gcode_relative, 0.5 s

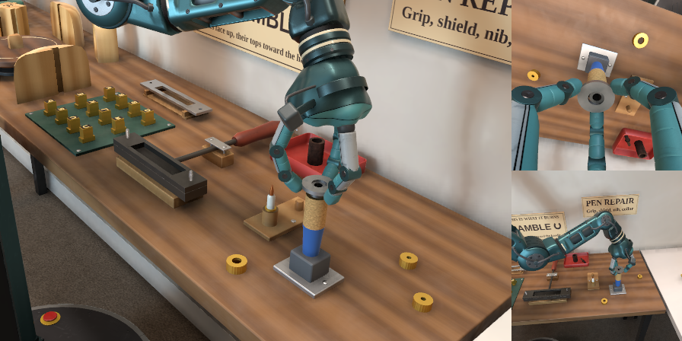R 568 -126 148, 0 0 -100, -65 76 0, 38, tips 0 -28 152, 23 13 152, -23 13 152. Base. Camera 622 -767 507, -18 86 -48, 97 23 5

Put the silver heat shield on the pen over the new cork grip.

G91 G1 X-0.2 Y-0.1 Z-10.7 A0.0 B0.0 C0.0 S22.8
